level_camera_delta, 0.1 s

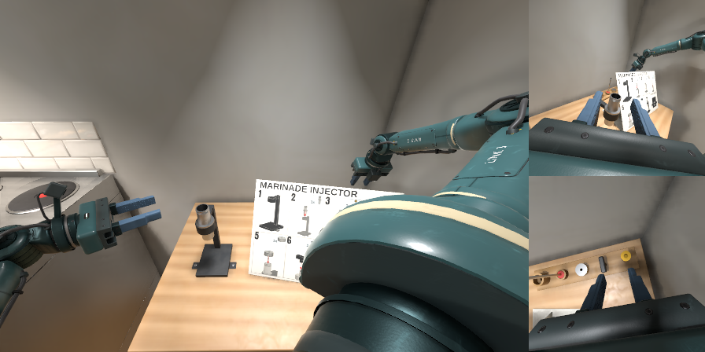R 359 409 621, 0 91 41, 100 0 -1, 39. L -254 294 340, 80 9 60, 60 0 -80, 50. Base. Head -49 32. Camera 1354, 0 52 85, 100 0 0

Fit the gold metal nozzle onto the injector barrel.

R516517507500505499500 L500500500500500500500 B500500500
